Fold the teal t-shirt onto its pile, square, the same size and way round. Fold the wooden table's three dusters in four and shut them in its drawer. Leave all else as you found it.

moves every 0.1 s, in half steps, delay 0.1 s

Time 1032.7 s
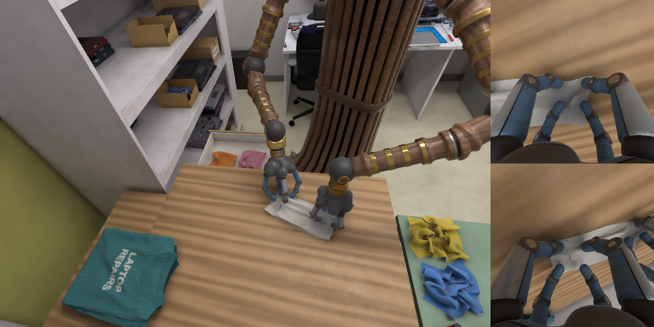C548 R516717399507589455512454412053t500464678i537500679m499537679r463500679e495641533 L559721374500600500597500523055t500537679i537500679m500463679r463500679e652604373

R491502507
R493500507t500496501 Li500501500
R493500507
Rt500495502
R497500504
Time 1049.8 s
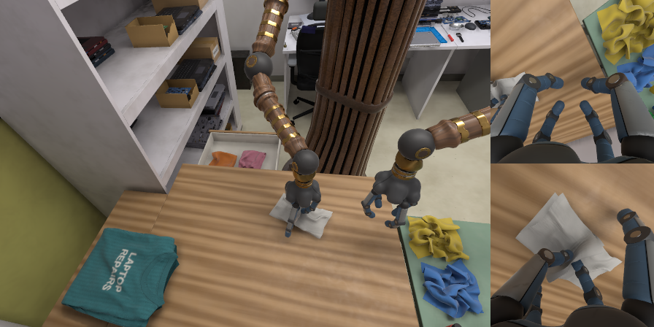C548 R532716381500600500586500448000t500489679i615500677m500509680r379500676e500611475 L595689357496599487600505504055t500537679i537500679m500463679r463500679e690571376

R501476504
R499478504
R500480502
R500482502
hold
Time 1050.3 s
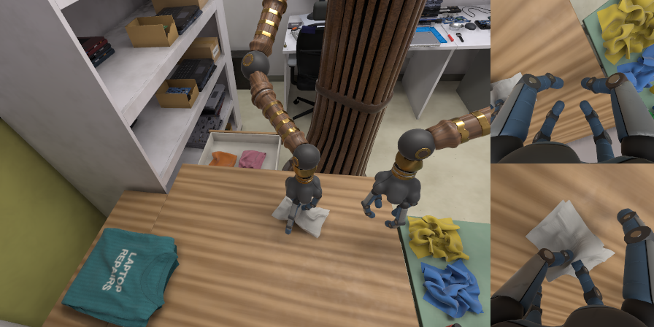C548 R532710381500600500586500448000t500489679i616500677m500509680r379500676e497610475 L595689357496599487600505503055t500537679i537500679m500463679r463500679e690571376

hold
hold
R501486504
R501474504
R499468504
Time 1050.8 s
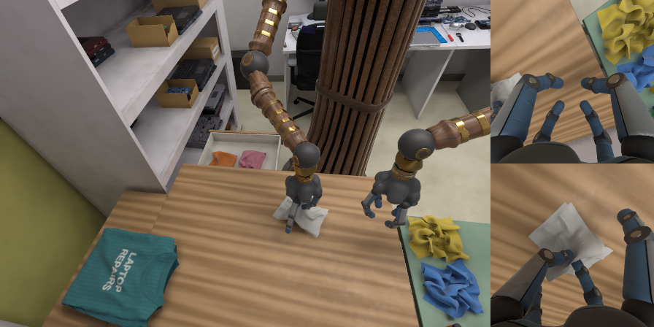C548 R532708381500600500586500448000t500489679i616500677m500509680r379500676e497610476 L595689357496599487600505503055t500537679i537500679m500463679r463500679e690571376

R497466506e489486494
R497464506e487484494
R499462504
R499460504
R499458506
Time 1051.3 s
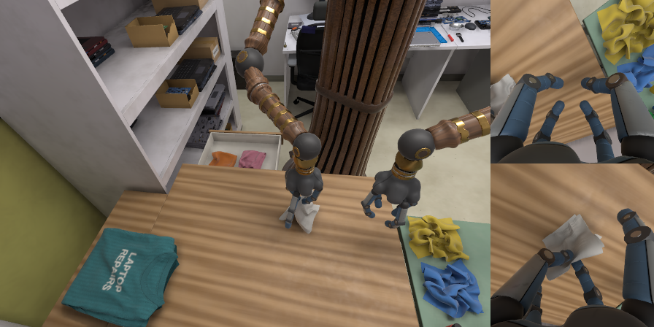C548 R532699381500600500586500448000t500489679i616500677m500509680r379500676e492607476 L595689357496599487600505503055t500537679i537500679m500463679r463500679e690571376

R499458506
R499460504
R499464504
R501466506
R499468504
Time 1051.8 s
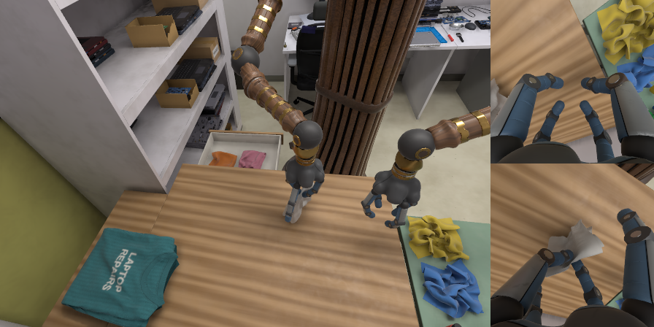C548 R532688382500600500586500448000t500489679i616500677m500509680r379500676e488605477 L595689357496599487600505503055t500537679i537500679m500463679r463500679e690571376

R499474504500500502500
R499484504
hold
hold
hold
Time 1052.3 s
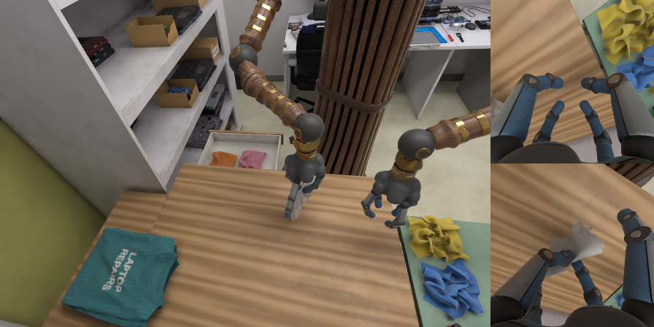C548 R532682382499600500585501448000t500489679i616500677m500509680r379500676e487603477 L595689357496599487600505503055t500537679i537500679m500463679r463500679e690571376

hold
hold
hold
hold
hold
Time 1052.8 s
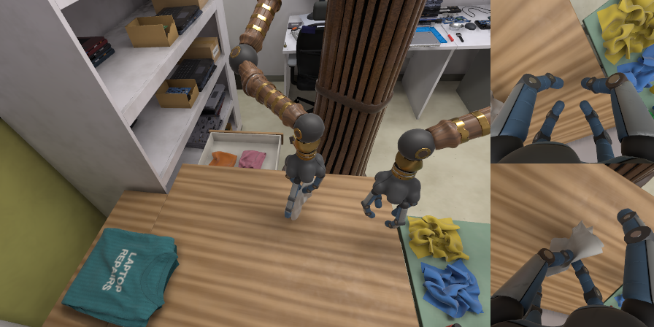C548 R532683382499600500585501448000t500489679i616500677m500509680r379500676e487603476 L595689357496599487600505503055t500537679i537500679m500463679r463500679e690571376

hold
hold
hold
hold
hold
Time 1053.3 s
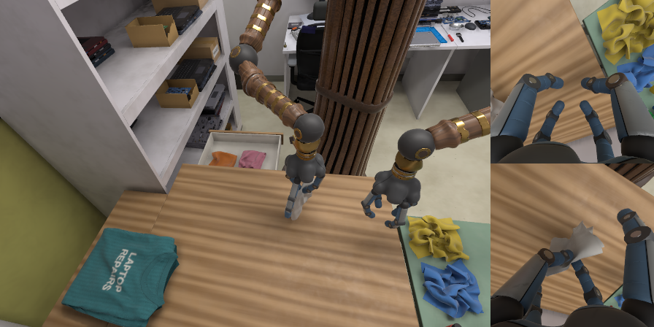C548 R532683382499600500585501448000t500489679i616500677m500509680r379500676e487603476 L595689357496599487600505503055t500537679i537500679m500463679r463500679e690571376

hold
hold
hold
hold
hold
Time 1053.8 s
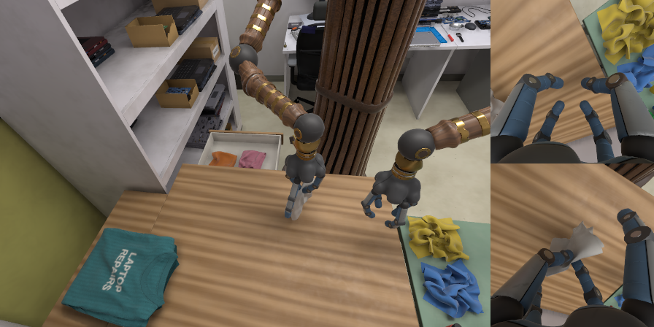C548 R532683382499600500585501448000t500489679i616500677m500509680r379500676e487603476 L595689357496599487600505503055t500537679i537500679m500463679r463500679e690571376

R491498517500504500500e489498506
R483496530500508500500
R478496537500508498500
R478496539500508498500
R475496541500508500500
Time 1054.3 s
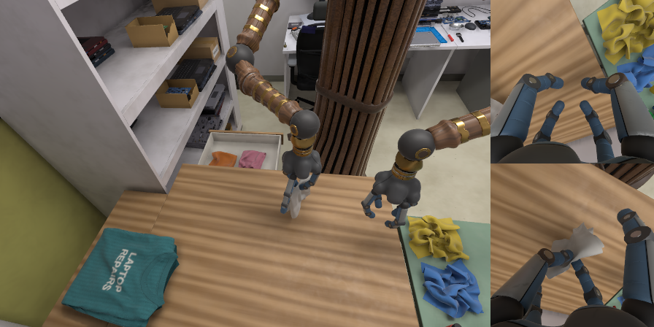C548 R529682387500600500583500444000t500489679i616500677m500509680r379500676e483605481 L595689357496599487600505503055t500537679i537500679m500463679r463500679e690571376

R475498541500508500500
R473498542500510500500
R472498546502510500500
R472498548502510500500e476508537
R470498548500510500500
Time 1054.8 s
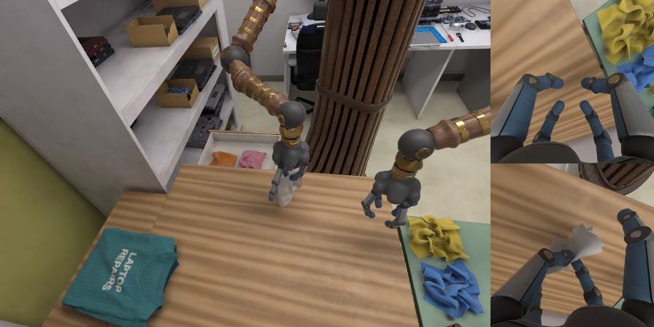C548 R522682398500600500578500437000t500489679i616500677m500509680r379500676e476610493 L595689357496599487600505503055t500537679i537500679m500463679r463500679e690571376

R468498549500510500500
R467498551502510500500
R467498551502512500500
R465498551502512500500
R465500553502512498500
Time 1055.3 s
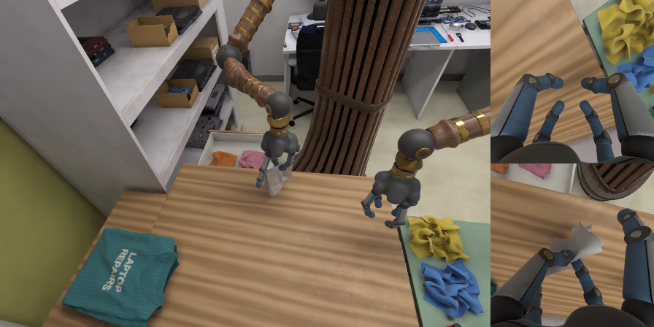C548 R513682411500600499571500430000t500489679i616500677m500509680r379500676e470614507 L595689357496599487600505503055t500537679i537500679m500463679r463500679e690571377

R465500555500512498500e482508552
R465498555500512500500
R463498557502512500500
R463500557504512501500
R463500557502512500500
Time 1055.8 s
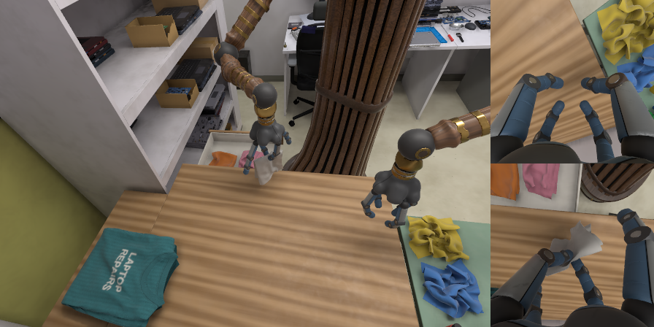C548 R503682426501600499562499422000t500489679i616500677m500509680r379500676e466618524 L595689357496599487600505503055t500537679i537500679m500463679r463500679e690571377

R463500557504512501500
R463500557504512501500
R463500557504512501500
R460502558506512501500e490498547
R460502558506512501500e490496547
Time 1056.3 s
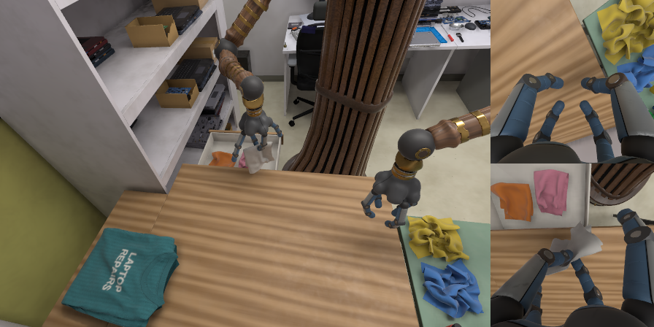C548 R493682441500600501553501415000t500489679i616500677m500509680r379500676e464620541 L595689357496599487600505503055t500537679i537500679m500463679r463500679e690571377

R461502556504512501500e494498550
R463502557504512501500e496498550
R461504556504512501500
R461504556504512501500
R461504556504512501500
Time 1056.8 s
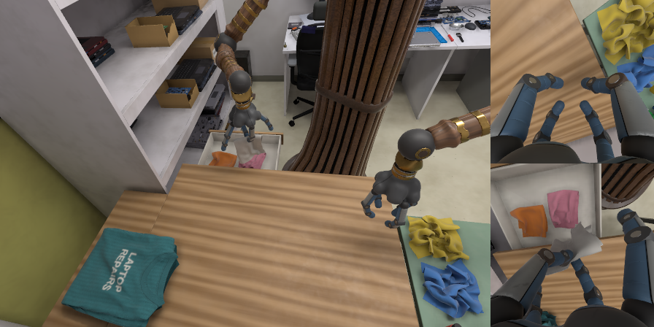C548 R482683457500600505543504410000t500489679i616500677m500509680r379500676e463620556 L595689357496599487600505503055t500537679i537500679m500463679r463500679e690571376

R463504555504512501500
R463506555504512499500
R463506555504512499500
R463506553504512501500
R463506551504510501500
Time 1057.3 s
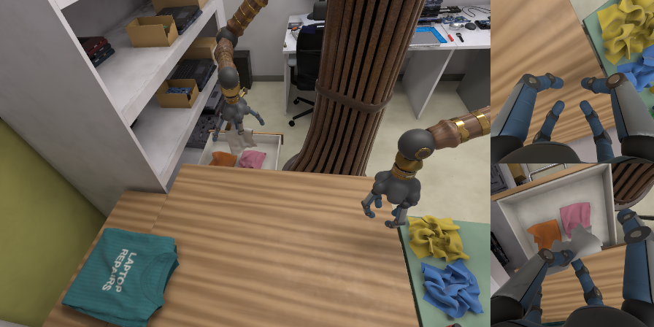C548 R471685472501600508532507405000t500489679i616500677m500509680r379500676e464619571 L595689357496599487600505503055t500537679i537500679m500463679r463500679e690571376

R465506551504510501500
R465506551504510501500
R466506549504510501500
R466506547504512501500
R468506546504510501500
